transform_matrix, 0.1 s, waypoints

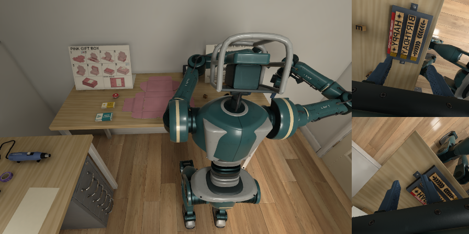R 342 -359 145, 1 0 -100, -86 50 -1, 42. L 336 -185 194, 0 0 -100, -100 -1 0, 70. Base. Camera -450 231 801, 69 -1 -72, -3 -100 -1
right matrix: -0.502 -0.865 0.007 0.342 -0.865 0.502 0.001 -0.359 -0.005 -0.006 -1.000 0.145; gripper: 0.042
left matrix: 0.009 -1.000 0.000 0.336 -1.000 -0.009 0.000 -0.185 0.000 0.000 -1.000 0.194; gripper: 0.070
base: 0.000 0.000 0.000

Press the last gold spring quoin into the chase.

done
